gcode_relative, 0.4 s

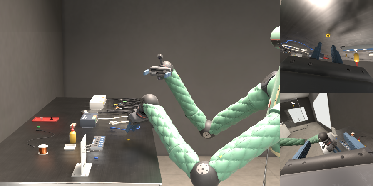R 740 -190 334, 25 96 -7, 97 -25 6, 110. L 856 -36 61, 49 -43 -76, 66 75 0, 32. Camera 637 1881 555, 9 -98 -15, -100 -9 1

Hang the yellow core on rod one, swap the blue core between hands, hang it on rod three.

T1 G91 G1 X-0.3 Y-0.3 Z0.2
T2 G91 G1 X1.1 Y-1.5 Z-6.5
